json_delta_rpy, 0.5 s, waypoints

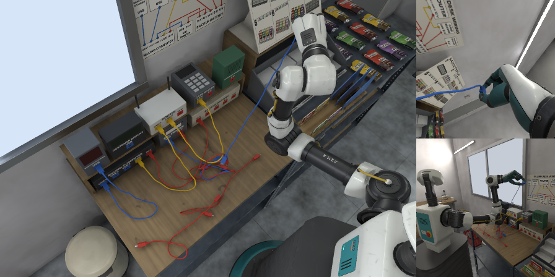R 361 -514 1395, -9 -89 -45, 64 -40 66, 4, tips 15 33 124, 16 60 125, 7 45 63, -10 43 56, -22 42 51. Base. Camera 398 256 1967, 14 -49 -86, -94 -35 5

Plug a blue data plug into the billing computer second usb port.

{"arm": {"position": {"x": -5.0, "y": -7.6, "z": -0.1}, "rotation": {"roll": -0.4, "pitch": 1.5, "yaw": -2.0}, "grip": 0.00, "thumb": {"thumb_x": 1.4, "thumb_y": 13.3, "thumb_z": -4.4}, "index": {"index_x": 2.1, "index_y": -13.2, "index_z": -3.9}, "middle": {"middle_x": -0.1, "middle_y": 0.1, "middle_z": 0.0}, "ring": {"ring_x": -0.5, "ring_y": 0.5, "ring_z": -0.6}, "little": {"little_x": 0.6, "little_y": -0.8, "little_z": 0.3}}}
